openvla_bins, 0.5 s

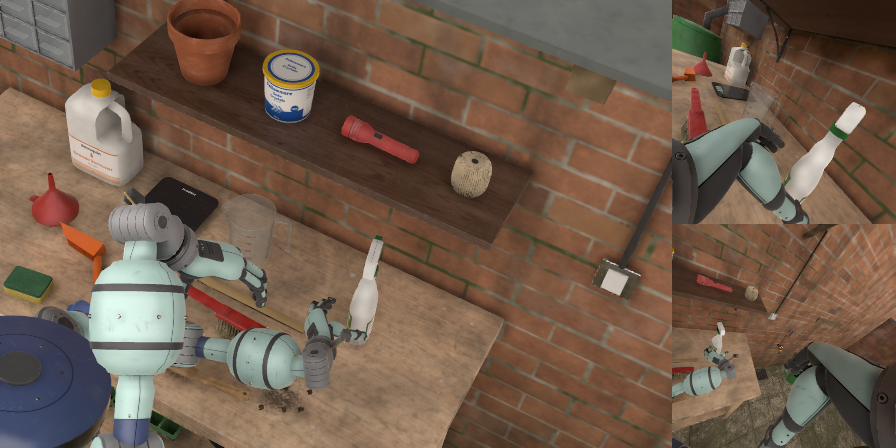R -176 104 1452, -10 67 73, 95 -15 27, 96, tips 15 -12 123, 21 106 124, 4 106 125, -13 107 122. L 20 206 2141, 61 -2 79, 64 61 -47, 92, tips 15 7 124, 21 -100 125, 4 -101 125, -12 -101 122. Camera 1850, 10 -67 -73

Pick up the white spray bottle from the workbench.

128 128 128 128 128 128 255 128 128 128 128 128 128 128 128 128 128 128 128 155 113 185 131 113 110 202 128 120 130 128 134 129 128 130 128 128 129 128
